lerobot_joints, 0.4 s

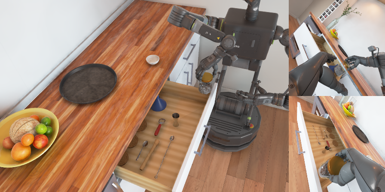R joints 135 26 -109 121 92 -100 136, 424 -131 293, 0 0 -100, 65 -76 0, 66, tips 15 13 125, 21 93 126, 4 95 125, -13 89 122, -27 88 110. L joints 37 39 -22 104 123 -58 28, 443 79 297, -50 -87 0, -87 50 -1, 96, tips 15 12 123, 21 -106 124, 4 -106 125, -13 -107 122, -28 -104 102. Torso joints 195. Camera 1492 73 1254, -60 -35 -71, -42 90 -9
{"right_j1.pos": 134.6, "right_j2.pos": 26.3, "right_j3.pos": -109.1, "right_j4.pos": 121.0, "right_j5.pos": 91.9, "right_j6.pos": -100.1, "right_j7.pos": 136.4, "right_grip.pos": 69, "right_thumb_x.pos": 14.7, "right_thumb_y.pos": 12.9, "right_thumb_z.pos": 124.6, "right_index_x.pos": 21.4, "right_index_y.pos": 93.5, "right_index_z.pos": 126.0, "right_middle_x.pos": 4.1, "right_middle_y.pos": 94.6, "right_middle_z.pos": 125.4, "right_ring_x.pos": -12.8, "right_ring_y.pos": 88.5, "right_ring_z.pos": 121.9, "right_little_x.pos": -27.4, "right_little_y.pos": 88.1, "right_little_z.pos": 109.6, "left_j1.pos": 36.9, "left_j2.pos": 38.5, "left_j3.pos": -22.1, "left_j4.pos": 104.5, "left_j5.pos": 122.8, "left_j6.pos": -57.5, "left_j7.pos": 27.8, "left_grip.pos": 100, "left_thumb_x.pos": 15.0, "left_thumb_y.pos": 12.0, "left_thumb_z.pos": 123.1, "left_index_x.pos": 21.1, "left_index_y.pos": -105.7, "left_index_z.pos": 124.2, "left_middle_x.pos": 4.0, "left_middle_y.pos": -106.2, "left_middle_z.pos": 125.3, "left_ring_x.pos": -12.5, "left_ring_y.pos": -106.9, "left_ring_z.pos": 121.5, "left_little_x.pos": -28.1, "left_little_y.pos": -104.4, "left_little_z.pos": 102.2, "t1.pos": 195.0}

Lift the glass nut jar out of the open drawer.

{"right_j1.pos": 143.7, "right_j2.pos": 14.1, "right_j3.pos": -105.9, "right_j4.pos": 115.8, "right_j5.pos": 106.2, "right_j6.pos": -99.5, "right_j7.pos": 140.3, "right_grip.pos": 53, "right_thumb_x.pos": 17.4, "right_thumb_y.pos": 61.9, "right_thumb_z.pos": 106.6, "right_index_x.pos": 19.9, "right_index_y.pos": 66.0, "right_index_z.pos": 125.0, "right_middle_x.pos": 4.6, "right_middle_y.pos": 75.1, "right_middle_z.pos": 123.3, "right_ring_x.pos": -12.7, "right_ring_y.pos": 84.0, "right_ring_z.pos": 121.8, "right_little_x.pos": -27.2, "right_little_y.pos": 88.2, "right_little_z.pos": 109.8, "left_j1.pos": 35.9, "left_j2.pos": 34.9, "left_j3.pos": -27.6, "left_j4.pos": 108.4, "left_j5.pos": 116.4, "left_j6.pos": -51.0, "left_j7.pos": 30.0, "left_grip.pos": 100, "left_thumb_x.pos": 15.0, "left_thumb_y.pos": 12.0, "left_thumb_z.pos": 123.1, "left_index_x.pos": 21.1, "left_index_y.pos": -105.7, "left_index_z.pos": 124.2, "left_middle_x.pos": 4.0, "left_middle_y.pos": -106.2, "left_middle_z.pos": 125.3, "left_ring_x.pos": -12.5, "left_ring_y.pos": -106.9, "left_ring_z.pos": 121.5, "left_little_x.pos": -28.1, "left_little_y.pos": -104.4, "left_little_z.pos": 102.2, "t1.pos": 196.2}
